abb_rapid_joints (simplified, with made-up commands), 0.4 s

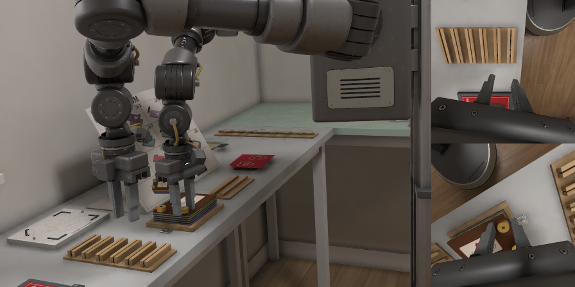R joints 95 -13 -122 89 -57 5 -139, 442 53 50, 0 0 -100, 48 88 0, 32. L joints 106 36 -125 112 -62 2 -133, 482 280 122, 0 0 -100, -90 44 0, 32. Torso joints 761. Base. Camera 42 1255 499, 24 -94 -24, -97 -23 -8
T_ROB_R: MoveAbsJ [94.8,-13.3,-122.4,88.6,-56.6,5.2,-139.2], v10, fine, tool0;
T_ROB_R: g_MoveTo 31.9;
T_ROB_L: MoveAbsJ [105.5,36.2,-124.5,112.0,-62.2,2.4,-133.4], v10, fine, tool0;
T_ROB_L: g_MoveTo 32.3;
Set_torso [760.8];
Set_base [0.0,0.0,0.0];

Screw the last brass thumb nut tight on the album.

T_ROB_R: MoveAbsJ [97.2,-14.4,-125.9,89.4,-52.3,7.2,-163.4], v40, fine, tool0;
T_ROB_R: g_MoveTo 19.8;
T_ROB_L: MoveAbsJ [105.6,36.2,-124.5,112.0,-62.3,2.5,-133.4], v10, fine, tool0;
